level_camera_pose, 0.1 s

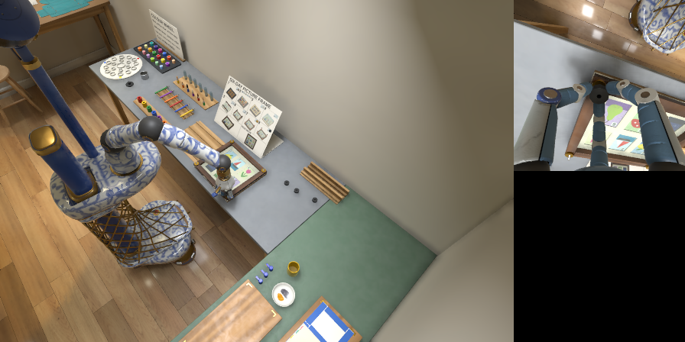R -148 1303 813, 0 100 1, -52 -1 85, 23, tips 0 -19 146, 17 9 146, -17 9 146. Base. Camera 2186, 0 81 59, 100 0 0
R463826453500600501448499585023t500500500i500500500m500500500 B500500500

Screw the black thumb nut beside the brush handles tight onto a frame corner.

R463827453500600501448499585008t500506497i491493495m507496497
